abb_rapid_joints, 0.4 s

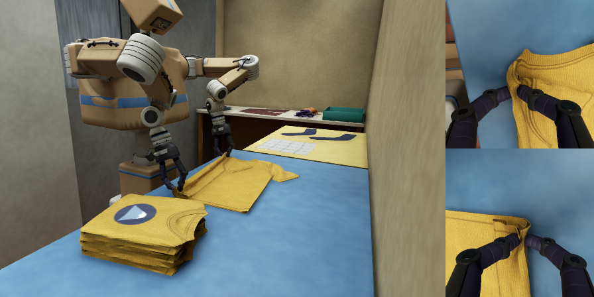R joints 94 15 -125 135 -74 -41 28, 311 -197 828, 37 0 -93, -93 -2 -37, 3, tips 0 -7 144, 0 13 144. L joints 96 19 -129 141 -69 -39 29, 273 223 827, 28 0 -96, 96 1 28, 2, tips 0 4 143, 0 -14 144. Torso joints 496. Base. Camera 797 -834 1169, -44 86 -26, 89 46 2
T_ROB_R: MoveAbsJ [94.1,15.0,-124.8,134.5,-73.7,-40.9,28.4], vmax, fine, tool0;
T_ROB_R: g_MoveTo 3.1;
T_ROB_R: Set_thumb [0.0,-6.7,143.6];
T_ROB_R: Set_index [0.0,13.0,143.7];
T_ROB_L: MoveAbsJ [96.5,18.7,-128.6,140.7,-69.4,-38.7,29.3], vmax, fine, tool0;
T_ROB_L: g_MoveTo 1.9;
T_ROB_L: Set_thumb [0.0,4.1,143.2];
T_ROB_L: Set_index [0.0,-14.4,143.5];
Set_torso [496.0];
Set_base [0.0,0.0,0.0];

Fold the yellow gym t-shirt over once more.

T_ROB_R: MoveAbsJ [94.1,16.3,-124.4,134.9,-72.8,-40.6,26.9], vmax, fine, tool0;
T_ROB_R: g_MoveTo 46.7;
T_ROB_R: Set_thumb [0.0,-31.4,145.9];
T_ROB_R: Set_index [0.0,30.7,146.1];
T_ROB_L: MoveAbsJ [97.0,18.8,-128.1,140.6,-69.2,-36.9,28.8], vmax, fine, tool0;
T_ROB_L: g_MoveTo 46.9;
T_ROB_L: Set_thumb [0.0,31.4,146.6];
T_ROB_L: Set_index [0.0,-31.8,146.6];
Set_base [-0.2,0.0,0.0];
